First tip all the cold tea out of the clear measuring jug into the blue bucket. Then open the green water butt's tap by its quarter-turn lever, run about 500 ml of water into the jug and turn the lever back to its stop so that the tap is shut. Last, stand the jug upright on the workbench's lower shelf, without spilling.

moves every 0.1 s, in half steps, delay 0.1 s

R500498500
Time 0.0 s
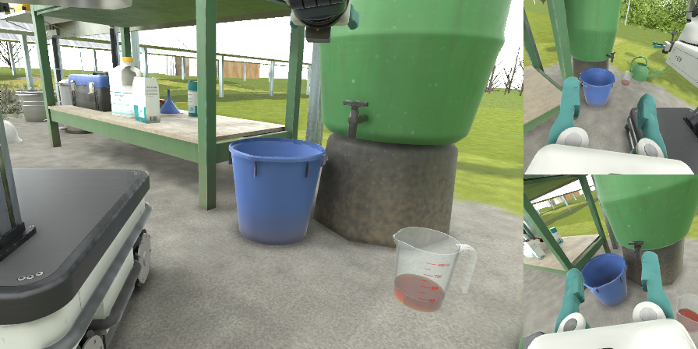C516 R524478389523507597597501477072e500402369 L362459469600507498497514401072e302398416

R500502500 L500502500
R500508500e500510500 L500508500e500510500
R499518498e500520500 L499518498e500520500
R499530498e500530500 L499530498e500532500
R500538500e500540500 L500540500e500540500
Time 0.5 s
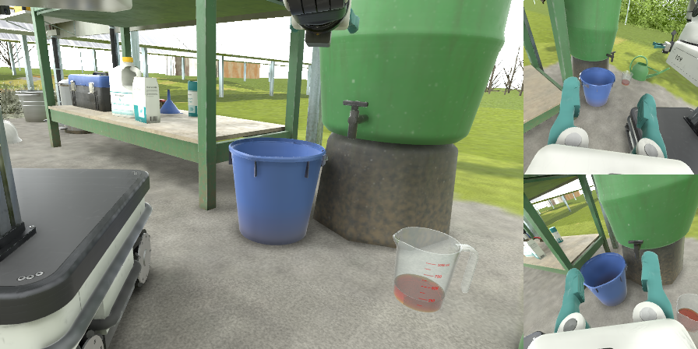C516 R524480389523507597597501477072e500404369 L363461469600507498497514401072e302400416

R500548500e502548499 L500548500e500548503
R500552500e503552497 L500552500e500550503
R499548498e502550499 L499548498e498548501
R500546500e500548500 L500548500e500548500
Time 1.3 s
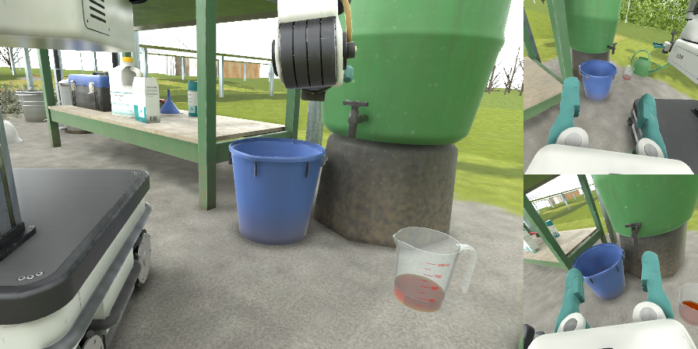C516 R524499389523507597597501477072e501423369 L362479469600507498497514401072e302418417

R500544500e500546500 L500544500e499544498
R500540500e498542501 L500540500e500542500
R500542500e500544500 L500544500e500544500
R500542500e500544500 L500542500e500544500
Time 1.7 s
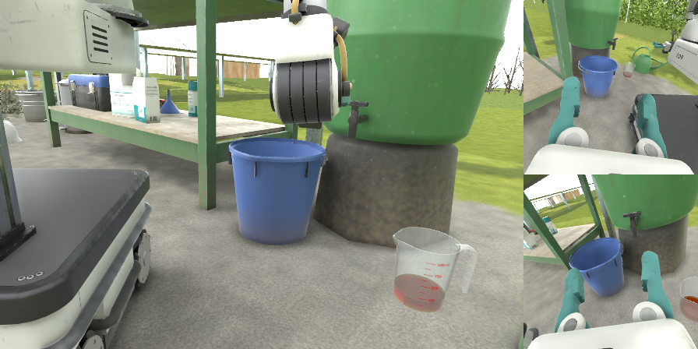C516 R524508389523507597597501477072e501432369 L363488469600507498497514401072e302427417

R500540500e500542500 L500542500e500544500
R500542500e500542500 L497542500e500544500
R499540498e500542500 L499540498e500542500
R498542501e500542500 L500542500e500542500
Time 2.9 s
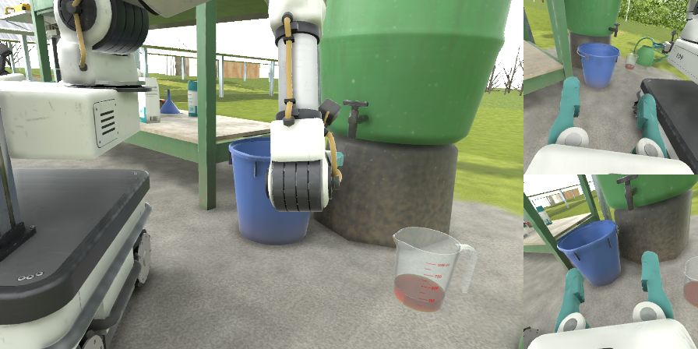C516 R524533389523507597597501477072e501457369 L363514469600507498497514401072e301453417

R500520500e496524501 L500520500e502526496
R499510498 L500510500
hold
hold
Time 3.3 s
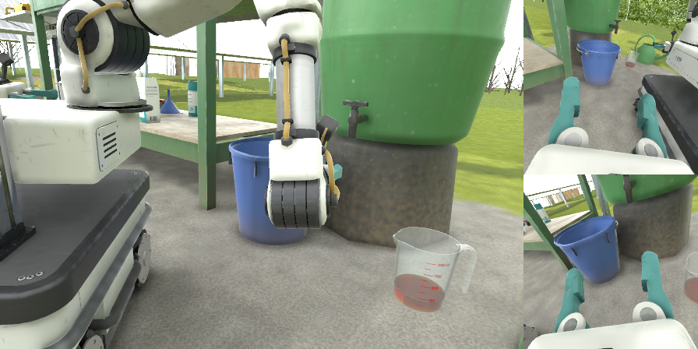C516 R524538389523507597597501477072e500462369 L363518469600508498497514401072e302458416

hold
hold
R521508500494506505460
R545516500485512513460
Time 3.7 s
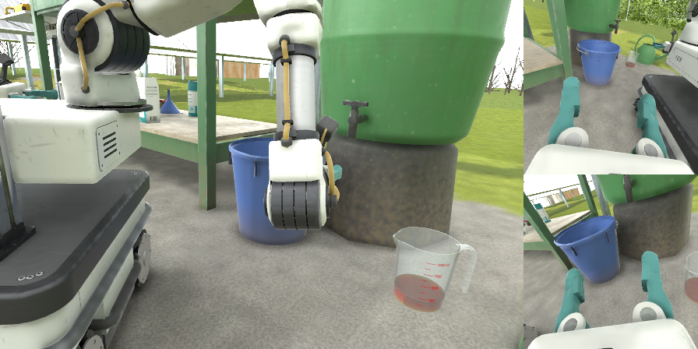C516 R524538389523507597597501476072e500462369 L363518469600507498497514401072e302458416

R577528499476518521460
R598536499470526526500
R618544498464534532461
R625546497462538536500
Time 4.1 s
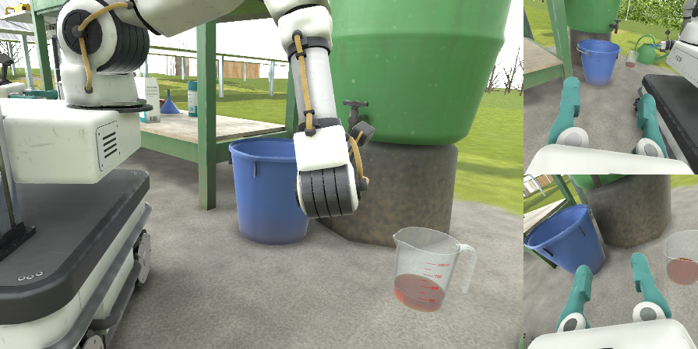C516 R540544389533527590592510463035e501462373 L363518469600507498497514401072e302458416

R629548495464542537500
R629550495465546536500
R629552495465550530500e513526545
R624554495469550525500
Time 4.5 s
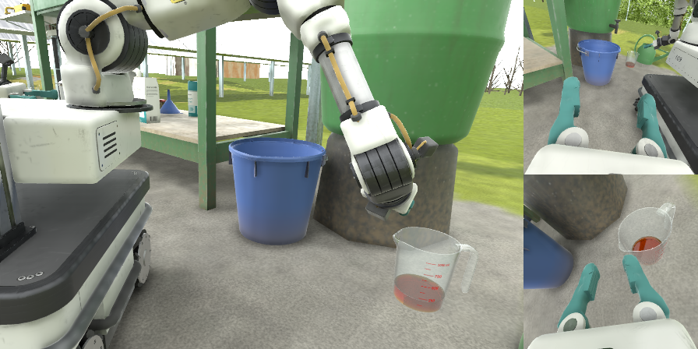C516 R565554388545556570575519437030e503463383 L363519469600507498497514401072e302458416

R611550496473548518500
R594544497479544513500
R571534499484536506500
R550524499490526504500
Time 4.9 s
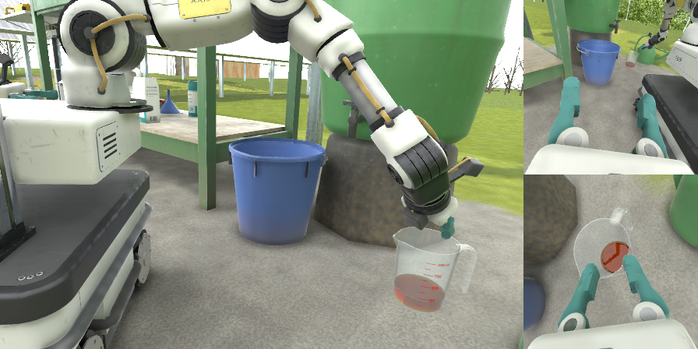C516 R586564388553572545551515415030e506473390 L363519469600508498497514401072e302458416

R527512500494516500500
hold
hold
hold
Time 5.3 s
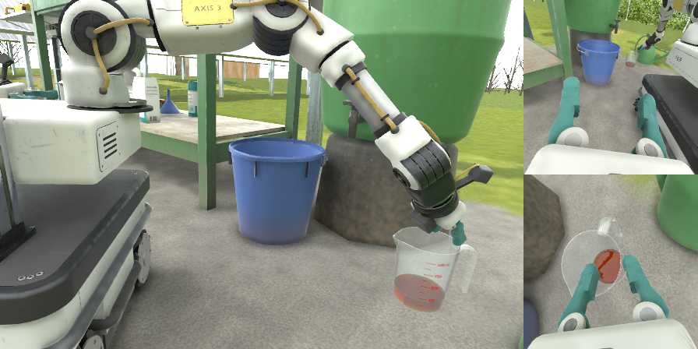C516 R591567388557573537542512410030e506477392 L363519469600507498497514401072e302458416

hold
hold
R500496497
hold
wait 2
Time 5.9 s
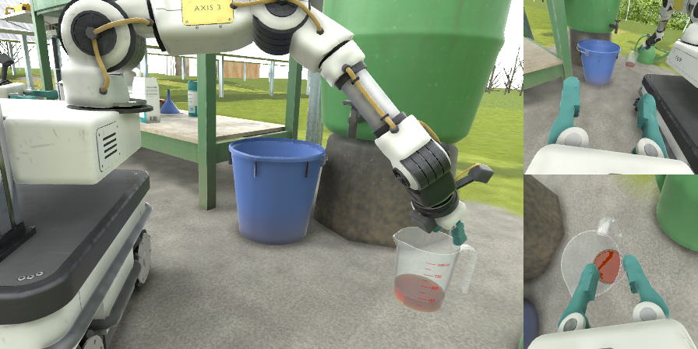C516 R591566388557573537542512410030e506477392 L363519469600507498497514401072e302458416

R503516500
R507536499
R511552498500500503500
R517554501
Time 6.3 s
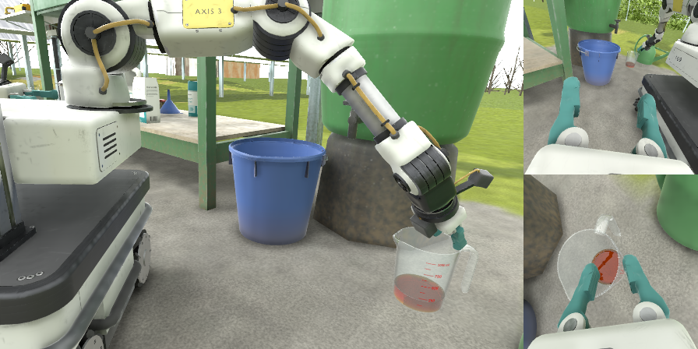C516 R592570388557574537542512410030e507481391 L363519469600507498497514401072e302458416

R519548507
R523540511
R522530513
R519524513
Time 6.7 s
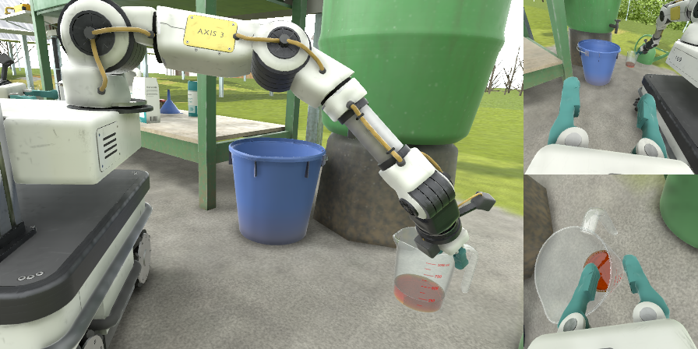C516 R595580389556574537542513410030e507494389 L363519469600507498497514401072e302458416

R512512508
R505504503
hold
R500498500502500499470
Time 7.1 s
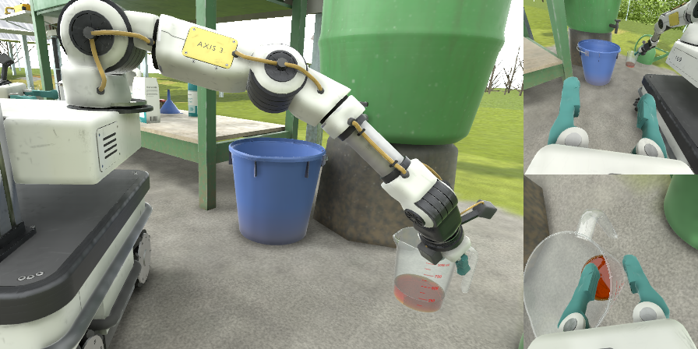C516 R598583391556574537542512410030e506500388 L363519469600507498497514401072e302458416

hold
hold
hold
hold
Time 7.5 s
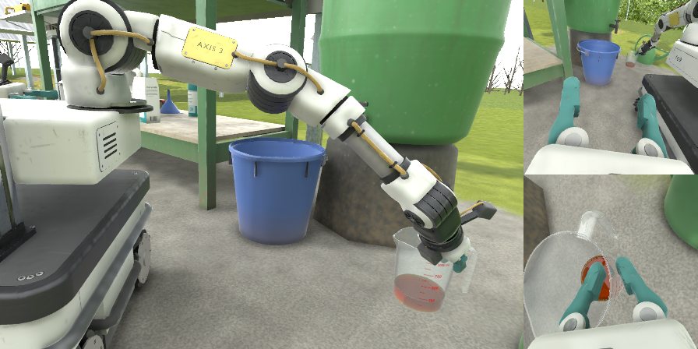C516 R598584391556574537542513410003e506501388 L363519469600507498497514401072e302458416

hold
R499494498
R489490496500510500500
R478486493500520500500
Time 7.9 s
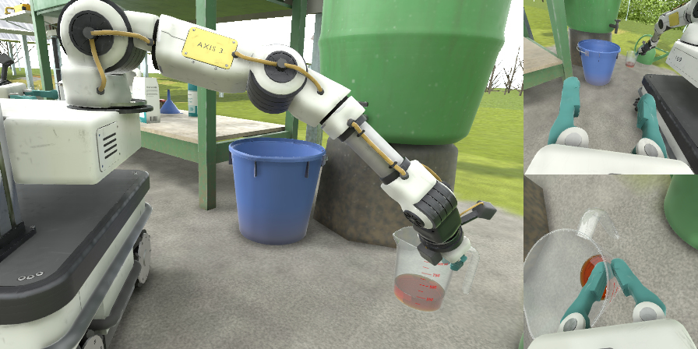C516 R598584391556574537542513410002e506500388 L363519469600507498497514401072e302458416

R462486493500530500500
R452490491500538500500
R445492492501540502500
R444494494501542502500
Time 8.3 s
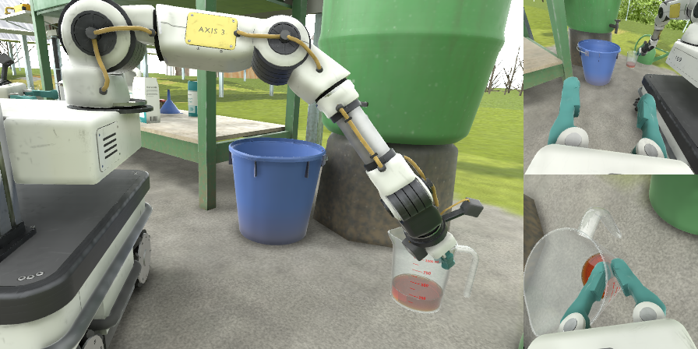C516 R592582389563573525525511404002e507488393 L363519469600507498497514401072e302458416

R444496496501542502500
R445496495501542502500
R445496495501542502500
R446496497501542502500
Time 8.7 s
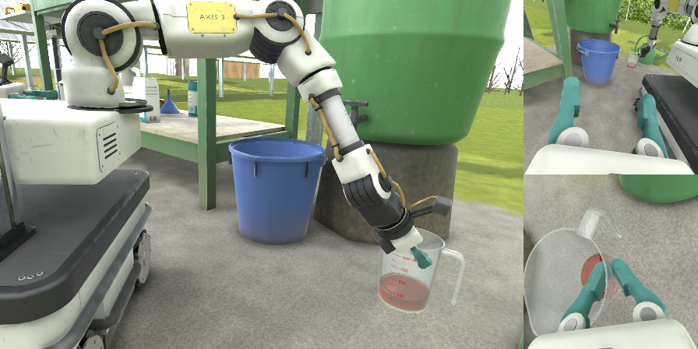C516 R581582388567574506496512401002e505480405 L363519469600508498497514401072e302458416

R448496498502542499500
R449496500502542499500
R452500503502540499500e469502559
R456504504500536500500e471512552
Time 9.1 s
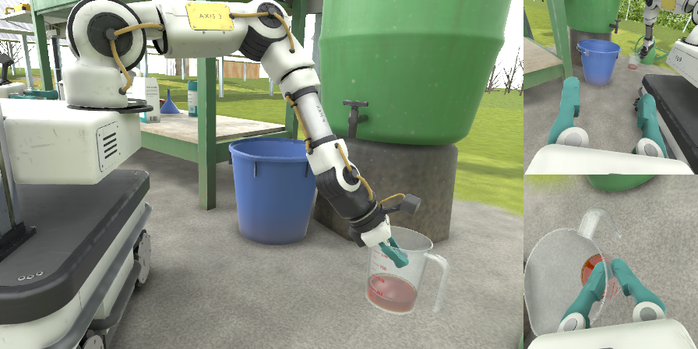C516 R570582387566574486468512406002e499479419 L363519469600508498497514401072e302458416

R466506504502528499500e476512540
R477504504502518499524e481512530
R489502502503510500500e491504514
hold
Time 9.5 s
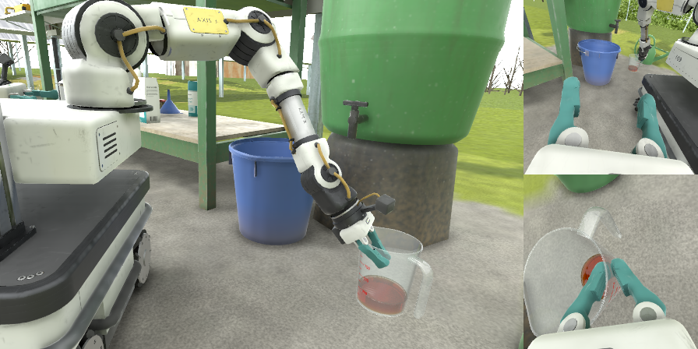C516 R563583387562574473449512415002e494481428 L363519469600507498497514401072e302458416

hold
hold
hold
hold
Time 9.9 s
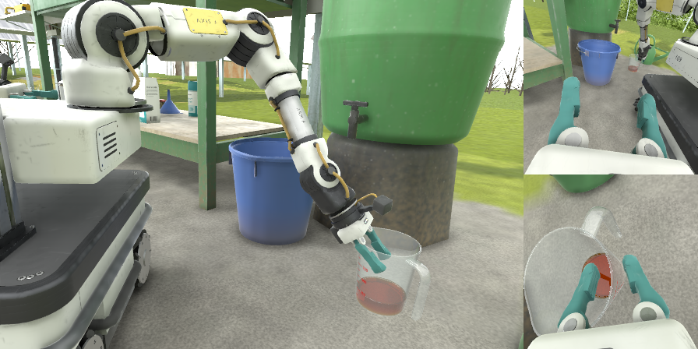C516 R562583387561574473448512416030e493481428 L363519469600507498497514401072e302458416

hold
R487484506
R472468514
R464456516499498498500
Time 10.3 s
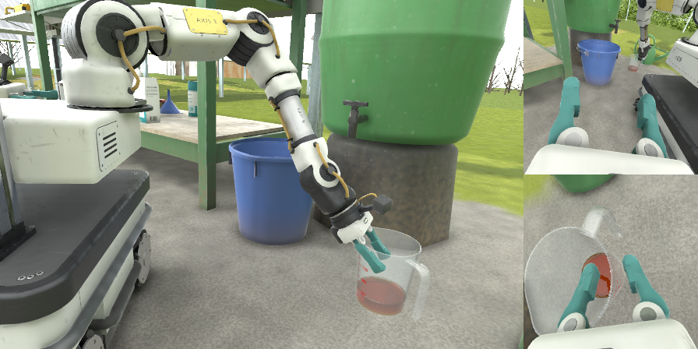C516 R562582388561574473448512415030e493480429 L363519469600507498497514401072e302458416

R465454515499496498500
R474460507499488498500
R486468499499476498500
R496476490497464497500
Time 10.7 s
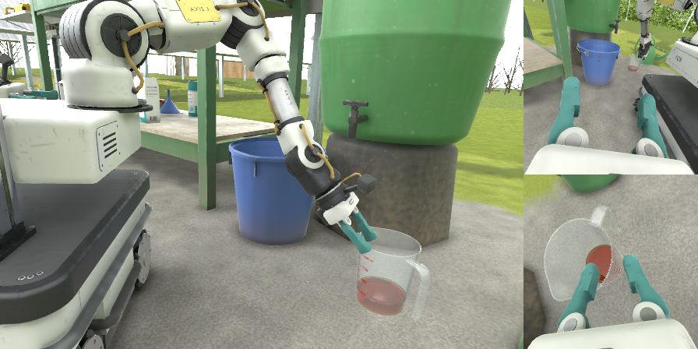C516 R555574391563573475451512414030e488472432 L363519469600507498497514401072e302458416

R505480485496454495500
R514486477499446496500e539488439
R522492473502442496500e547498426
R529496466505440496500e549510419
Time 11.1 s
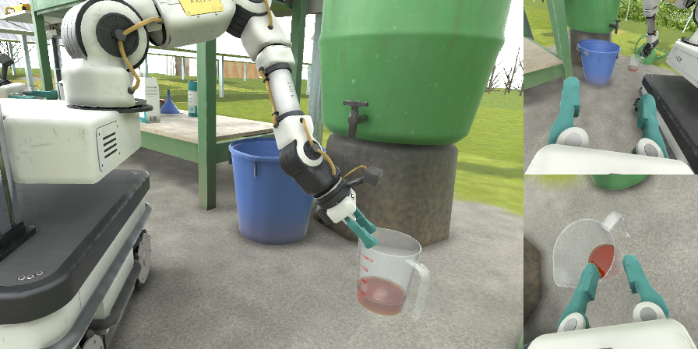C516 R556570388570571493479511403030e492468425 L363519469600507498497514401072e302458416

R532498464506440498500e546522419
R532500458506442500500
R532500458506446500500
R528502462506452500500
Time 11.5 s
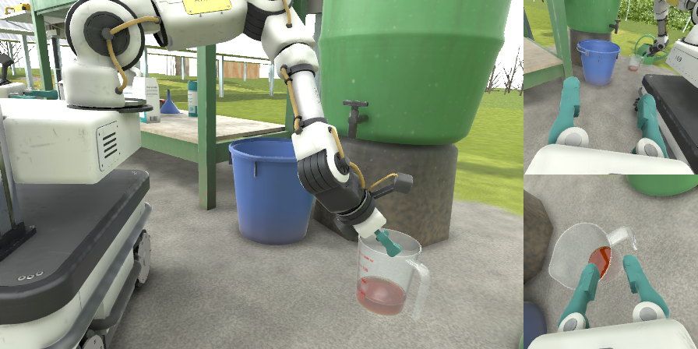C516 R562570381568570523519514403030e501471410 L363519469600507498497514401072e302458416

R525500468504462502500
R519500476503472503500
R512498484501482502500
R506498492502490499500
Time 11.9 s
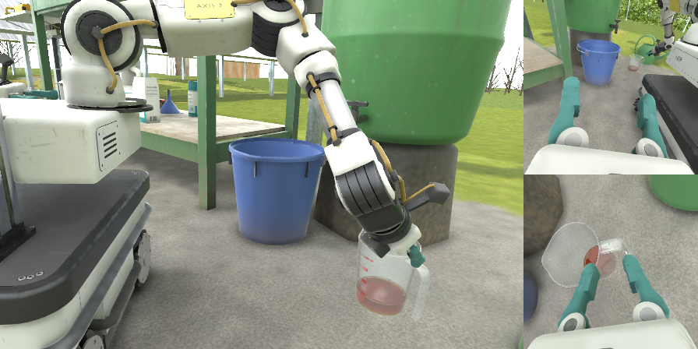C516 R567570375557570542544517412030e506478399 L363519469600507498497514401072e302458416

hold
hold
hold
R500520497500504500500
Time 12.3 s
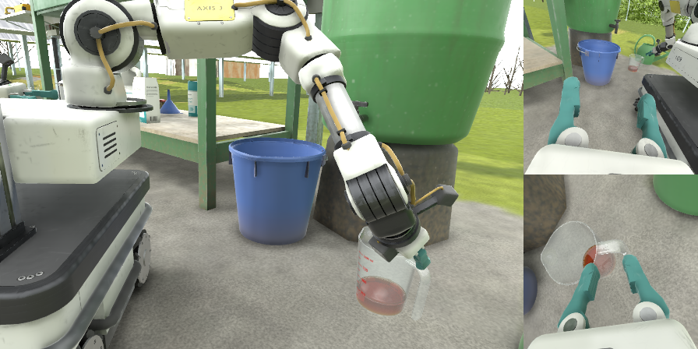C516 R568570374556570545548517414030e506479397 L363519469600507498497514401072e302458416

R500542497500508500500
R503562497500512500500
R508566501500512500500
R517562504500510500500
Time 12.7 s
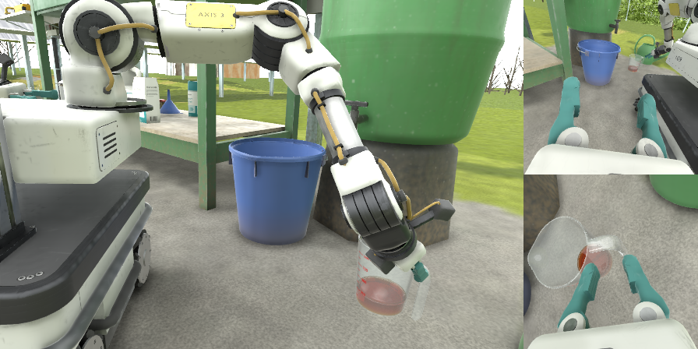C516 R568578374558570543544517412030e507485396 L363519469600507498497514401072e302458416

R524552509
R532544512
R536540514
R535532512
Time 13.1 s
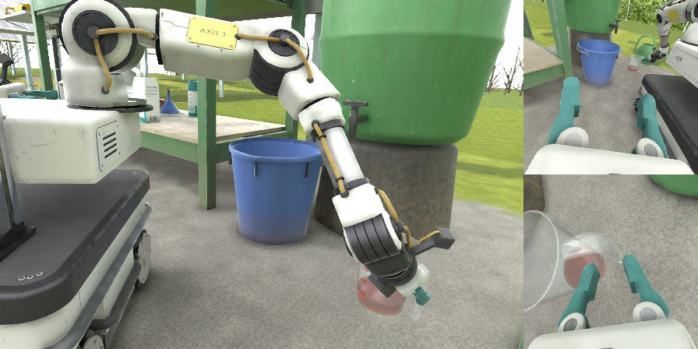C516 R573589375559570540541518410030e507494393 L363519469600507498497514401072e302458416

R526524509
R515512505
R505504503
hold
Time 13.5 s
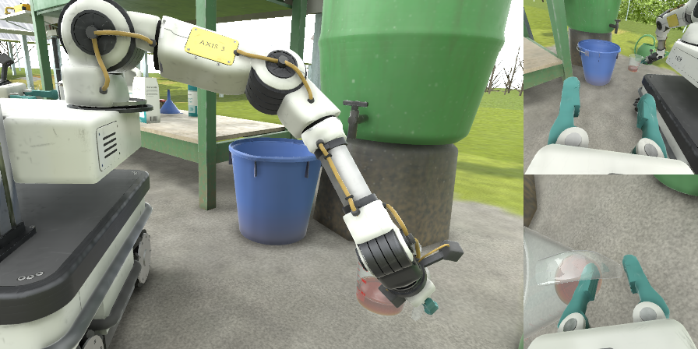C516 R578595377559570540541518410030e506501391 L363519469600507498497514401072e302458416

R500498500500500500470
hold
hold
hold
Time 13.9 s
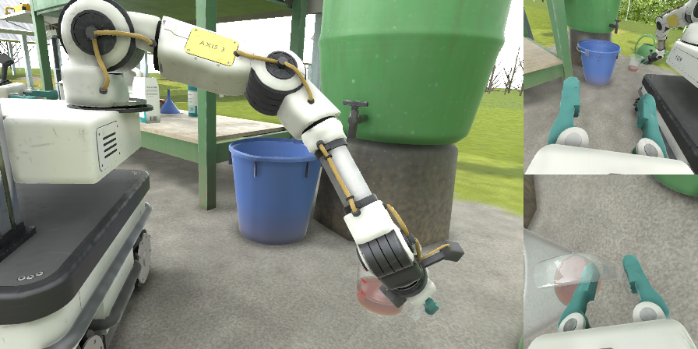C516 R578595377559570540540517410030e506501391 L363519469600507498497514401072e302458416

hold
hold
hold
hold
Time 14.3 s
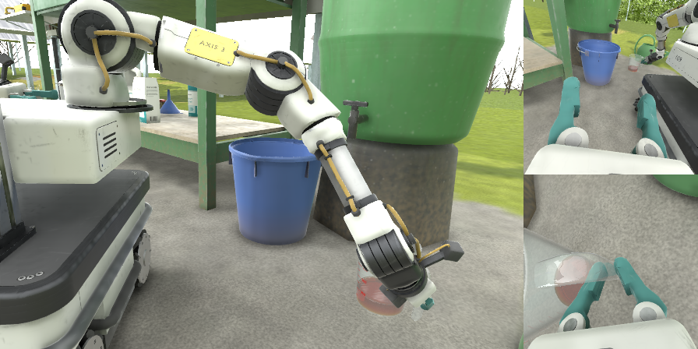C516 R578595377559570540541517410009e506501391 L363519469600507498497514401072e302458416

R500476500
R498452501
R498430504502500499500e507438517
R494424508502498499500
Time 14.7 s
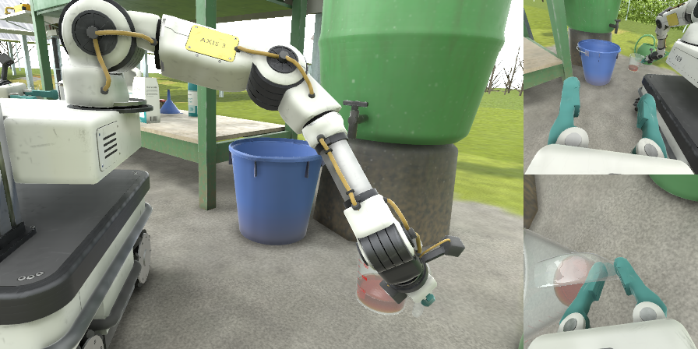C516 R578591377559570540541516410009e506498393 L363519469600508498497514401072e302458416

R483414523497496497500
R469404538493492495500
R459396550489490494500
R454392557489488494500
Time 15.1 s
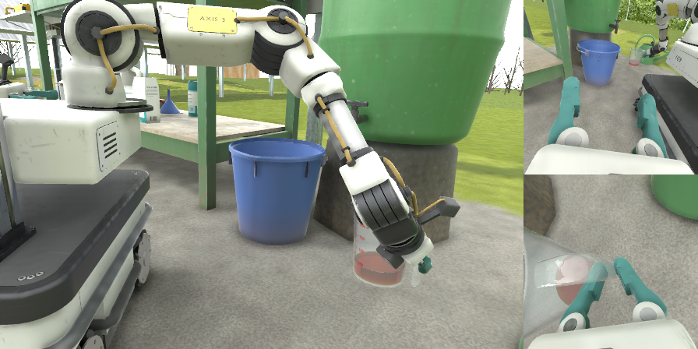C516 R574576381560570538543512411009e506482401 L363519469600507498497514401072e302458416

R451390562486486493500
R451392565486486493500
R450394568486488491500e426398552
R450396571485490489500e412398545
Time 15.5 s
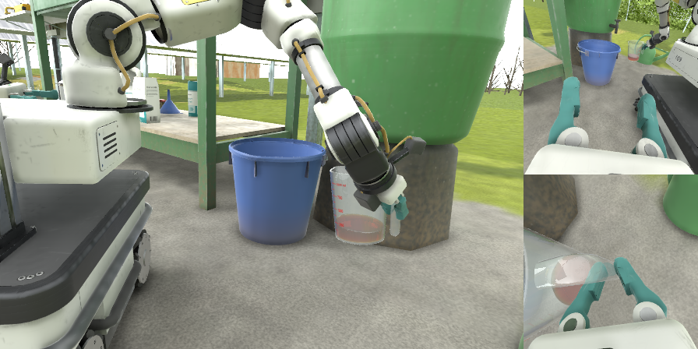C516 R565555392560572536551500414009e496462415 L363519469600507498497514401072e302458416

R452398572481492487500e400404538
R454400575481494487500e389408528
R454400578480496486500e379414514
R454400581478498484500e371422496
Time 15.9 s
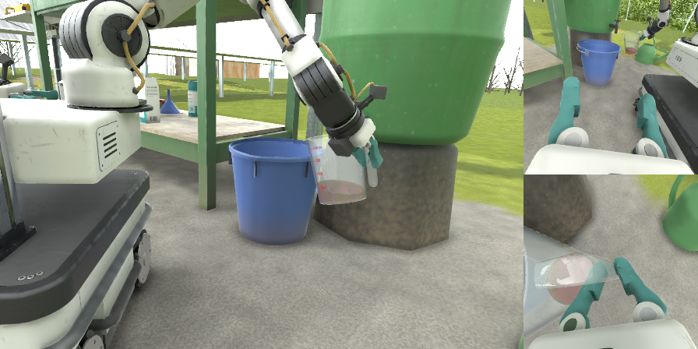C516 R555536406564571529555484418009e477443423 L363519469600507498497514401072e302458416

R455404582477498483500e372434485
R456406584477498483500
R456406584472498480500
R455408582466498477500
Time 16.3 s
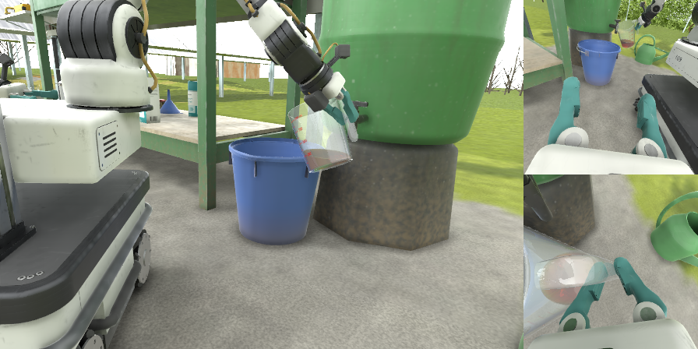C516 R546517421572567518553463424009e452430421 L363519469600507498497514401072e302458416

R458416577462498475500
R464424571459500472500
R472440556462500472500
R479456543468498475500
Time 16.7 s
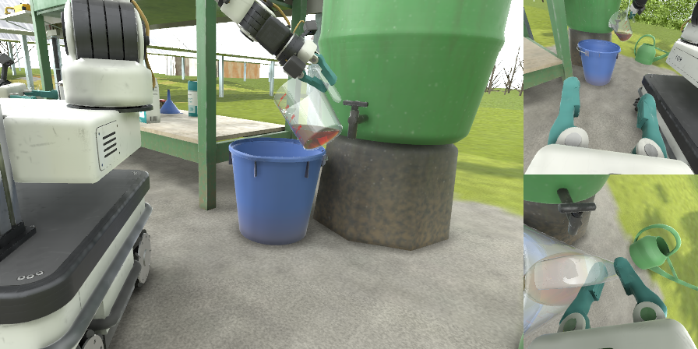C516 R538501436582557502546436438009e428432426 L363519469600507498497514401072e302458416

R482470531472498480500
R482476531472500480500
R479482534472500480500
R478484535473500481500
